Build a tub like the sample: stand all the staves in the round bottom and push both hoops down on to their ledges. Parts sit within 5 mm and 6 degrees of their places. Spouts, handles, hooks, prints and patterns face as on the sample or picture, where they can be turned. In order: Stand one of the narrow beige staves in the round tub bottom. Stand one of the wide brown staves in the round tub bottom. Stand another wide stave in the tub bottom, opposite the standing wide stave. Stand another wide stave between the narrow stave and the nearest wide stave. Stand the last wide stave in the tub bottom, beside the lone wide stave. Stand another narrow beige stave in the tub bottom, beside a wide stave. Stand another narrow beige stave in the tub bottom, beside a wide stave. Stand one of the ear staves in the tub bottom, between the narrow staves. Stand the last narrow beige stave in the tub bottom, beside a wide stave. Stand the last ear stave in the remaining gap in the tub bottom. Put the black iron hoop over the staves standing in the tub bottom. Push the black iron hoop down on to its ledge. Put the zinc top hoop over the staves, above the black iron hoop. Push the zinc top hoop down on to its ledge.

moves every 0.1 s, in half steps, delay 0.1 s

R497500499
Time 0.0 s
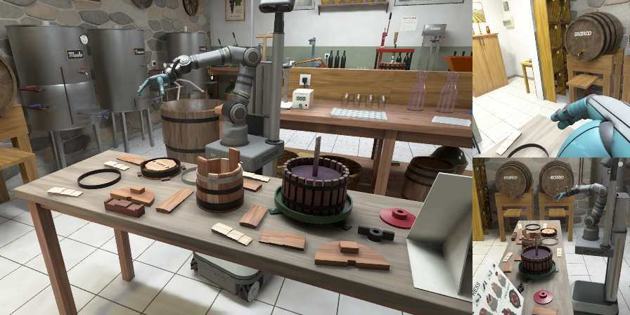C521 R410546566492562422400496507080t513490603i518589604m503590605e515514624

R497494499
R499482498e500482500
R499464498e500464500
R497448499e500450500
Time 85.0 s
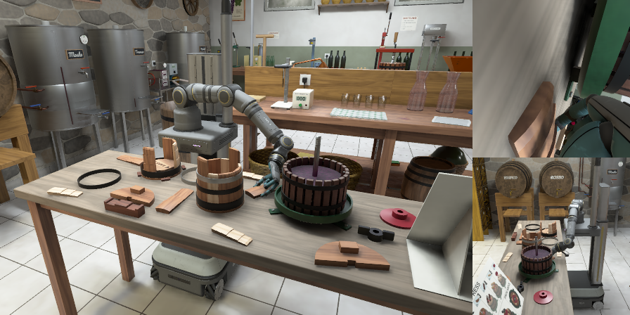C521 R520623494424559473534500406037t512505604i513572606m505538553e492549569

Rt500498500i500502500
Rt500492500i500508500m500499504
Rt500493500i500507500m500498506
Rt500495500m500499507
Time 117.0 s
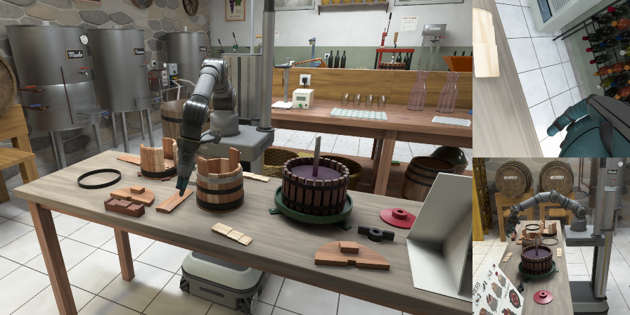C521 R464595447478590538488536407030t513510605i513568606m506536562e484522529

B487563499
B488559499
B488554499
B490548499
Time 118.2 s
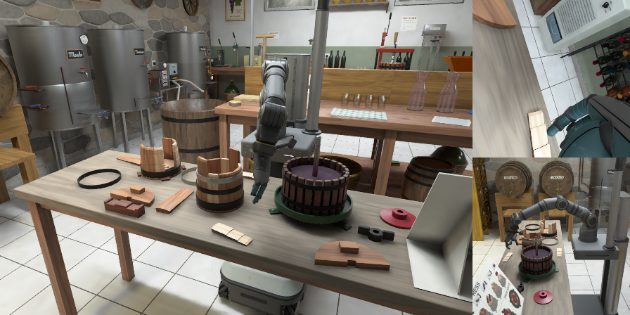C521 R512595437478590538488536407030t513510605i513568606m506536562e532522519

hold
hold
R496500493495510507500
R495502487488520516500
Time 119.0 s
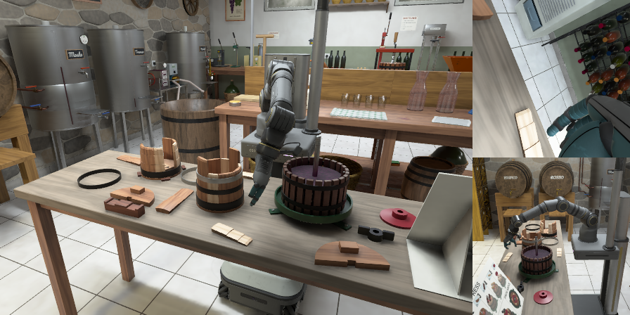C521 R512596434474591533470525408030t513510605i513568606m506536562e538523518

R495514487484528520500
R496516488484526520500
R493524492483524518500
R493528492484520517500
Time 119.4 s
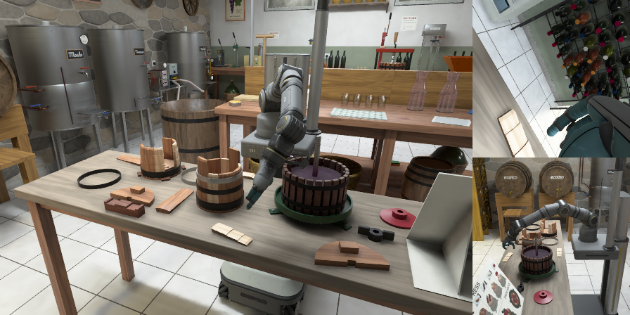C521 R511599431468590529452510413030t513510605i513568606m506536562e544528516

R493520495490512510500
R496510497496506505500
hold
hold
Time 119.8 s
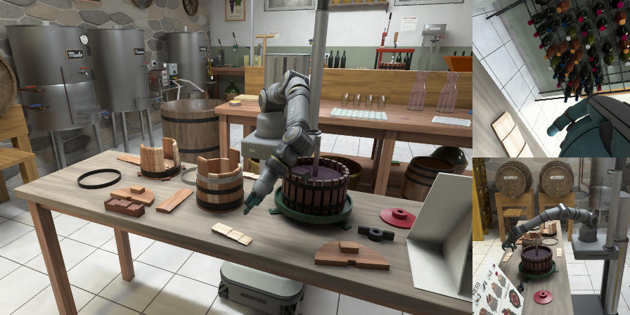C521 R510602430463590525443500418030t513510605i513568606m506536562e548533515

R498498501
R496502500
R483518493
R468538488
R456556483
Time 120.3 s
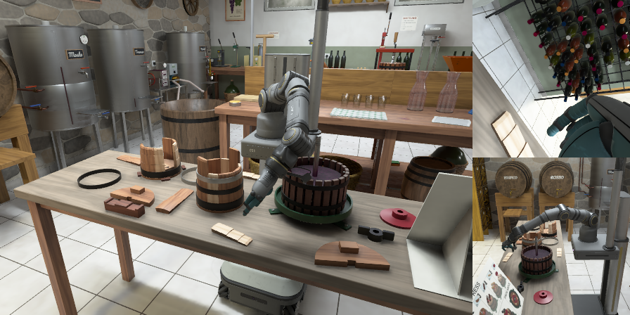C521 R509604430463589526443500418030t513510605i513568606m506536562e548534514

R454566482
R465566485
R480560493
R492544498
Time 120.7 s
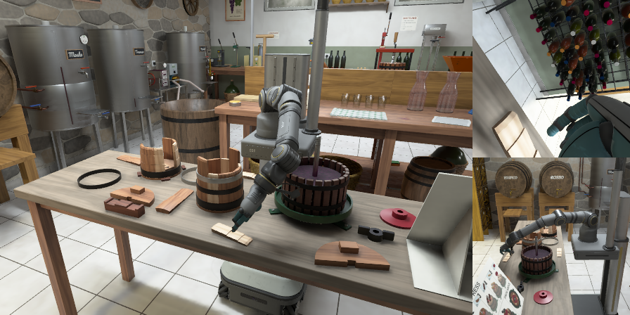C521 R501615426463589526443500418030t513510605i513568606m506536562e542545510

R497532499
R498516501
hold
hold
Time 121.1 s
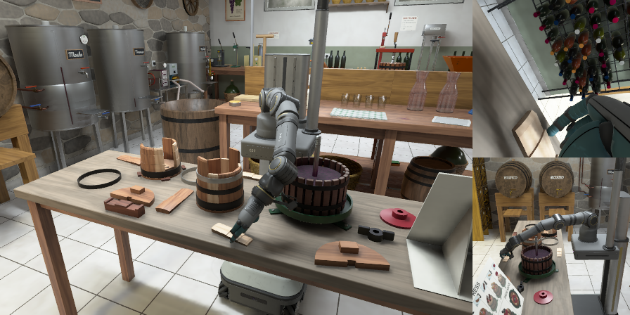C521 R501622426463589526443500418030t513510605i513568606m506536562e541551510

hold
hold
Rt500505500i500495500
hold
Rt500505500
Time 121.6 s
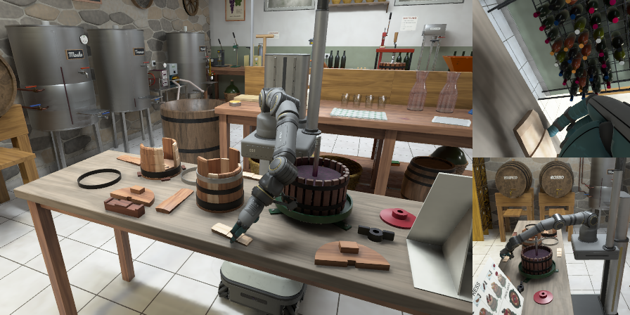C521 R501622426463589526443500418027t513512605i513566606m506536562e541551510

Rt500504500i500495500
Rt500504500i500495500
Rt500504500i500495500
Rt499500500i500499500
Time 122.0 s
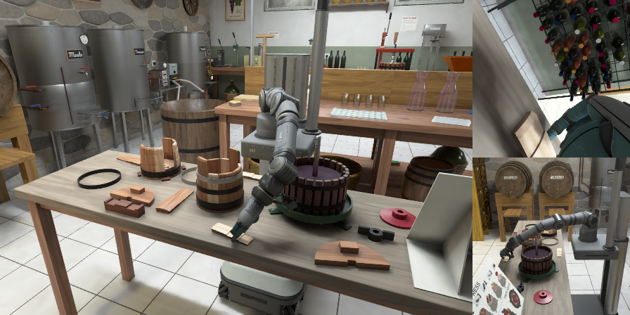C521 R501622426463589526443500418020t513516605i513561606m506536562e541551510

Rt500506499i500493499
Rt500512497i501487497m500500497
Rt501517496i502483495
hold
Rt501517496i502483495m500500497
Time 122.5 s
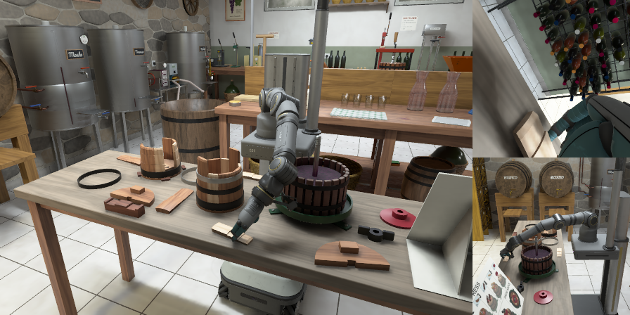C521 R501622426463589526443500418017t513517604i513559605m506536560e541551510

hold
Rm500500497
Rm500500497
hold
R496484502499502498500
R493456504497504495500m500501498
